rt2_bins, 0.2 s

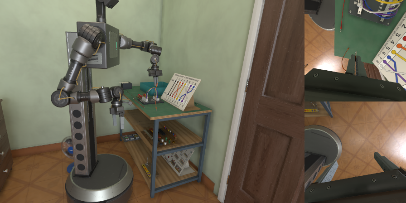R 224 -274 805, 11 -19 -98, 56 -80 22, 110. L 438 202 982, 12 -23 -97, 88 48 0, 5. Base. Camera 459 -1265 1265, -3 96 -28, 100 5 5

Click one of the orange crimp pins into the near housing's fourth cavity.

0 128 128 128 128 128 128 0 132 150 122 117 117 137 255 128 128 128
